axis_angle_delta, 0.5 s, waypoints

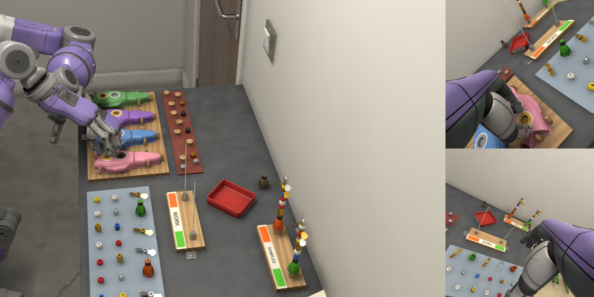R 521 -255 302, 0 0 -100, 100 0 0, 96, tips 15 -12 123, 21 106 124, 4 106 125, -13 107 122. L 499 -10 60, 0 0 -100, -100 0 0, 13, tips 15 -27 124, 15 -66 125, 6 -44 70, -10 -40 64. Base. Camera 828 -1165 1088, -2 76 -65, 100 7 6

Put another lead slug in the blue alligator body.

left position: 7.7 0.6 2.5; gripper: 1.3; thumb: 0.0 0.0 0.0; index: 0.0 0.0 0.0; middle: 0.0 0.1 0.4; ring: 0.0 0.0 0.2
base: 0.0 0.0 0.0
